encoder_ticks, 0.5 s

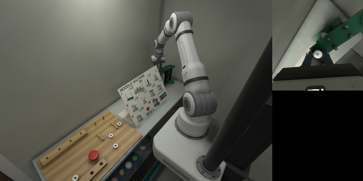R joints 39 44 86 0 50 8, 534 -389 195, 0 0 -100, -74 -67 0, 37. Torso joints 597. Base. Camera -39 514 793, 53 -58 -61, -75 -66 -3
2497,2549,3027,2051,2616,2139,37,597,0,0,2048

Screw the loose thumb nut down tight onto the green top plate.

2497,2548,3029,2051,2616,1886,0,597,0,0,2048
